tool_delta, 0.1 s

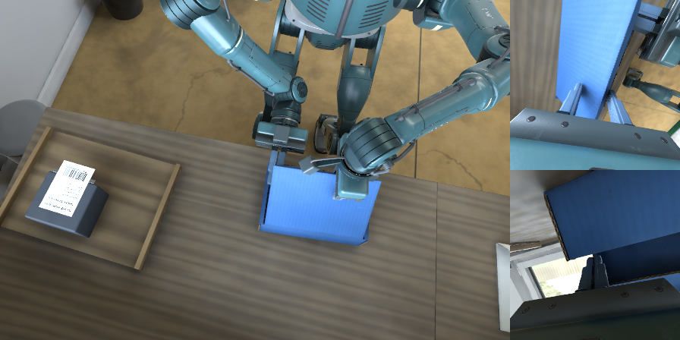R 57 733 258, -20 22 -96, 98 -5 -21, 2. L 186 673 231, 1 100 5, 12 -5 99, 45. Base. Camera 828, 2 93 36, 100 -2 0

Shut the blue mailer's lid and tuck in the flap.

R499500500501500500498 L499500508500500500499 B500500500
